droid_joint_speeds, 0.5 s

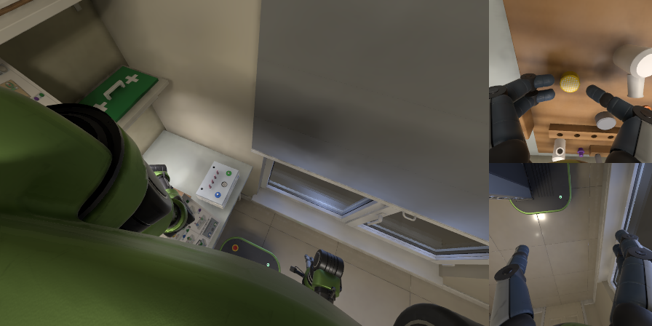R joints -1 -38 112 0 -108 1, 152 -219 119, 11 0 -99, 99 0 11, 126, tips 0 -75 146, 12 74 147, -12 74 147. L joints 62 6 60 -35 -87 -55, 184 553 28, 0 0 -100, -100 3 0, 42, tips 0 30 130, 12 -29 131, -12 -29 131. Torso joints 833. Base. Head 25 62. Camera 89 29 1040, 43 20 -88, 42 -91 0

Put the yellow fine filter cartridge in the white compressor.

[0.00, 0.00, 0.00, 0.00, 0.00, 0.00, 0.00, 0.000, 0.000, 0.000, 0.000, 0.000, 0.000, 0.000, 0.000, 0.000, 0.00, 0.03, -0.08, 0.00, 0.05, 0.03, 0.68, 0.000, -0.005, 0.000, 0.000, 0.004, 0.000, 0.000, 0.004, 0.000, 0.000, 0.000, 0.000, 0.000, 0.00, 0.00]
